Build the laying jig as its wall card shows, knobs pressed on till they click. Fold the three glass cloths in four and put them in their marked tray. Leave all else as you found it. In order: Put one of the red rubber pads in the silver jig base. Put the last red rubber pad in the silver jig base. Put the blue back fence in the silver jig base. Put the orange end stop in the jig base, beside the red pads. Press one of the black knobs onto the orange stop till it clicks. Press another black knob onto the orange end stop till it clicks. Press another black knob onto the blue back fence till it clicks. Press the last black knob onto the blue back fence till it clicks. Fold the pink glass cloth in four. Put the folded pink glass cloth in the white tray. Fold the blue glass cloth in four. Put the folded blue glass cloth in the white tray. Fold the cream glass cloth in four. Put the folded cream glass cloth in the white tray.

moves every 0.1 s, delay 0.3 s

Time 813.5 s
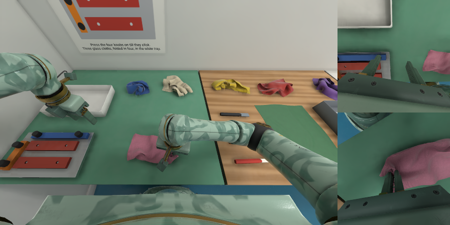C555 R503623286498600501402498521003e573588288 L418595309500600500597500476070e366541259 E500555

R498498500
R496495500500500499507
R495490500
R494486501499501499500
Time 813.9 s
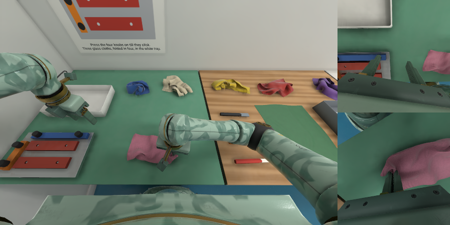C555 R503622286498600500402498521003e574588288 L418595309500600500597500476070e366541259 E500555

R492486500499500498500
R491487501499500498500
R490488501499500498500
R490489501499500497500
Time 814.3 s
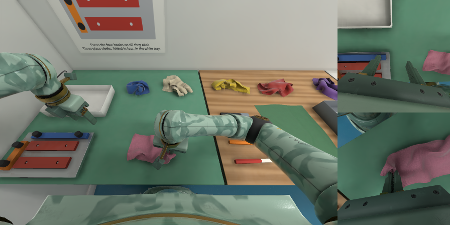C555 R501619286499600500402499521003e571584292 L418595309500600500597500476070e366541259 E500555

R489490501500499497500
R488491502499499497500
R487491502499499497500
R487493502499499496500e480489505
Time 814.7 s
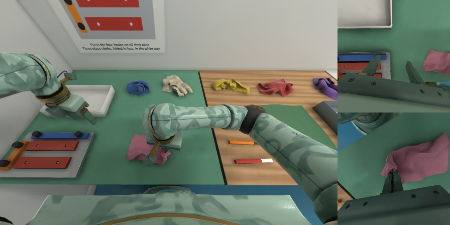C555 R497614287504600499402504521003e565577298 L418595309500600500597500476070e366541259 E500555

R487495502499499496500e479491504
R487496502499499495500e479490503
R487498501500499495500
R486499502500500494500
